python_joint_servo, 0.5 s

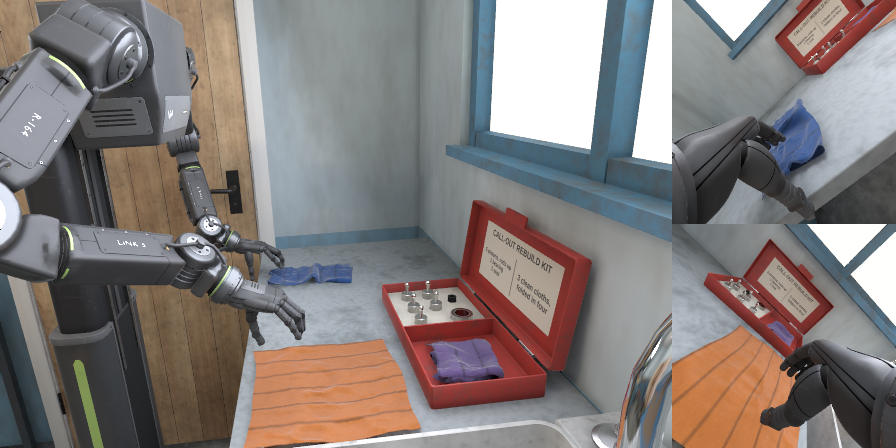R joints -31 50 -32 122 -35 -44 79, 295 -232 117, 21 0 -98, 98 0 21, 53, tips 13 6 105, 18 72 106, 3 73 106, -11 73 103, -23 74 92. L joints -21 54 -58 95 -76 -50 132, 238 285 28, 35 0 -94, -94 -1 -35, 80, tips 13 8 104, 17 -83 106, 4 -86 105, -10 -87 102, -23 -85 88. Torso joints 936. Base. Camera 348 -926 514, 8 96 -28, 99 -9 -5
right.servo_j([-0.539, 0.864, -0.555, 2.127, -0.613, -0.777, 1.384])
right.gripper.move(0.053)
right.move_thumb(0.013, 0.006, 0.105)
right.move_index(0.018, 0.072, 0.106)
right.move_middle(0.003, 0.073, 0.106)
right.move_ring(-0.011, 0.073, 0.103)
right.move_little(-0.023, 0.074, 0.092)
left.servo_j([-0.363, 0.940, -1.014, 1.666, -1.329, -0.873, 2.297])
left.gripper.move(0.080)
left.move_thumb(0.013, 0.008, 0.104)
left.move_index(0.017, -0.083, 0.106)
left.move_middle(0.004, -0.086, 0.105)
left.move_ring(-0.010, -0.087, 0.102)
left.move_little(-0.023, -0.085, 0.088)
torso.move(0.936)
base.move(0.000, 0.000, 0.000)

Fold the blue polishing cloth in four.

right.move_little(-0.023, 0.075, 0.091)
left.servo_j([-0.335, 0.868, -1.030, 1.537, -1.417, -0.871, 2.378])
left.move_thumb(0.013, 0.008, 0.105)
left.move_index(0.018, -0.086, 0.105)
left.move_little(-0.023, -0.086, 0.087)
